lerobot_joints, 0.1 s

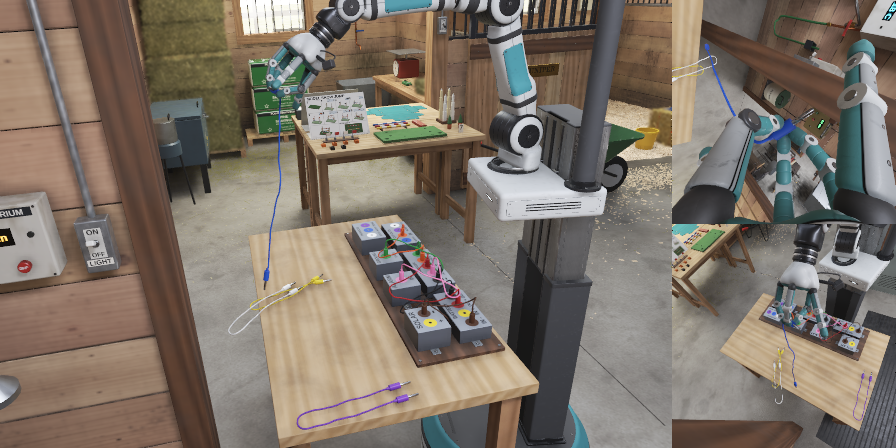R joints -15 8 85 0 39 34, 719 181 685, 71 20 -68, 69 -39 61, 10, tips 0 -14 145, 100 -32 140, 8 10 145, -8 10 145, -100 -32 140. Torso joints 882. Base. Camera 597 1411 891, 0 -91 -42, -100 3 -5
{"j1.pos": -15.1, "j2.pos": 8.4, "j3.pos": 84.7, "j4.pos": 0.5, "j5.pos": 39.4, "j6.pos": 33.7, "grip.pos": 6, "thumb_x.pos": 0.0, "thumb_y.pos": -13.9, "thumb_z.pos": 145.5, "index_x.pos": 99.8, "index_y.pos": -32.0, "index_z.pos": 140.2, "middle_x.pos": 7.8, "middle_y.pos": 9.9, "middle_z.pos": 145.2, "ring_x.pos": -7.5, "ring_y.pos": 9.9, "ring_z.pos": 145.4, "little_x.pos": -99.6, "little_y.pos": -32.2, "little_z.pos": 140.3, "t1.pos": 881.6, "forward.pos": 0.0, "left.pos": 0.0, "turn_left.pos": 0.0}

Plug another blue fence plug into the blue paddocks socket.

{"j1.pos": -13.5, "j2.pos": 8.5, "j3.pos": 86.6, "j4.pos": 0.1, "j5.pos": 39.7, "j6.pos": 33.9, "grip.pos": 11, "thumb_x.pos": -1.0, "thumb_y.pos": 18.1, "thumb_z.pos": 119.5, "index_x.pos": 99.8, "index_y.pos": -31.9, "index_z.pos": 140.4, "middle_x.pos": 4.6, "middle_y.pos": -16.0, "middle_z.pos": 128.2, "ring_x.pos": -2.6, "ring_y.pos": -16.1, "ring_z.pos": 128.4, "little_x.pos": -100.1, "little_y.pos": -32.4, "little_z.pos": 140.0, "t1.pos": 881.6, "forward.pos": -0.1, "left.pos": 0.0, "turn_left.pos": 0.0}
